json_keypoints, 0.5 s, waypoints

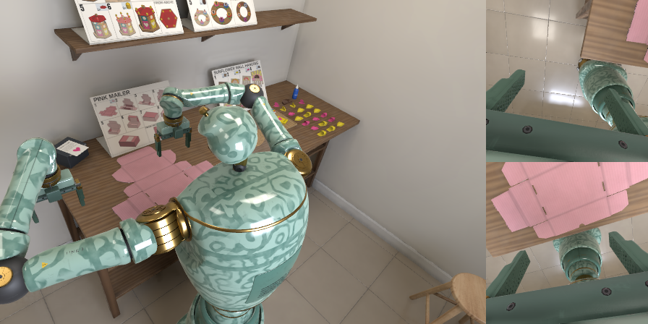R 454 4 1094, 0 0 -100, 0 -100 0, 110. L 351 424 1093, 0 0 -100, 0 -100 0, 110. Base. Camera -373 428 1819, 55 -54 -64, -61 -78 13
{"right": {"points": [454.7, 4.2, 1213.7, 454.5, 69.1, 1093.6, 454.5, -60.9, 1093.7]}, "left": {"points": [351.2, 424.5, 1213.1, 351.1, 359.4, 1093.2, 351.0, 489.4, 1093.1]}, "base": [0.0, 0.0, 0.000]}

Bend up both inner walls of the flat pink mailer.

{"right": {"points": [454.2, 4.2, 1214.1, 454.2, 69.2, 1094.2, 454.2, -60.8, 1094.1]}, "left": {"points": [350.4, 424.4, 1213.3, 350.4, 359.4, 1093.3, 350.4, 489.4, 1093.3]}, "base": [27.5, -45.2, 0.095]}
